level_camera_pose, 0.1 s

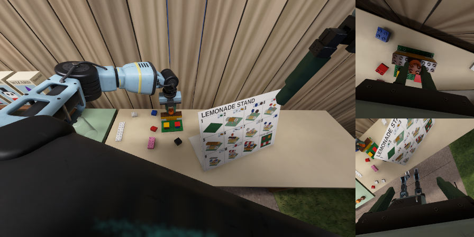R 223 124 122, 0 100 0, 94 0 -34, 110. L -39 514 463, 0 100 2, 100 0 10, 30. Base. Head 20 52. Camera 1376, 0 79 62, 100 0 0
R556531280500600500594500466110 L490628366500600502600500510030 B500500500 E500500

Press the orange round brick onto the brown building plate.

R556531281 L490630366499600498600501509000
